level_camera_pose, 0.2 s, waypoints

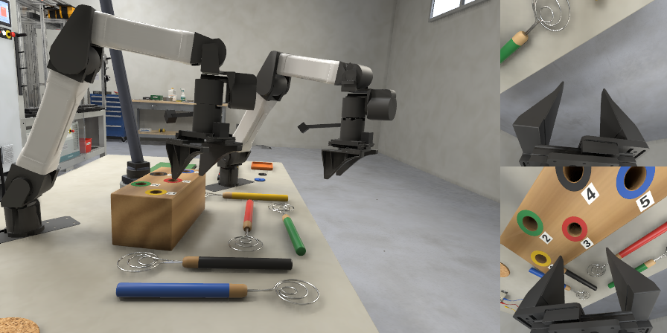R -124 168 720, -3 100 -6, 59 7 81, 75. L 226 188 877, 2 100 -4, 64 1 77, 66. Camera 298, 1 20 98, 100 -5 0
R469542430497600494559507581075 L557547469502600496564501577066

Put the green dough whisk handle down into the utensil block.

R469539425 L555548470503600494567503574046
